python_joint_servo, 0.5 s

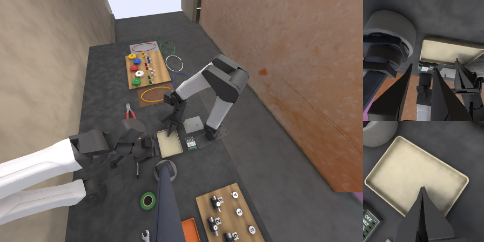R joints 29 -1 143 43 52 82, 160 -87 831, -36 51 -79, 82 57 0, 0. L joints 81 -21 130 38 78 -18, 80 25 902, -13 -56 -82, 97 -23 0, 35. Camera -101 -30 1428, 44 -23 -87, -45 -89 0
right.servo_j([0.502, -0.019, 2.504, 0.745, 0.909, 1.436])
right.gripper.move(0.000)
left.servo_j([1.417, -0.364, 2.266, 0.662, 1.356, -0.319])
left.gripper.move(0.035)

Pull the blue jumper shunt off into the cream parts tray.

right.servo_j([0.504, -0.001, 2.519, 0.708, 0.909, 1.438])
right.gripper.move(0.024)
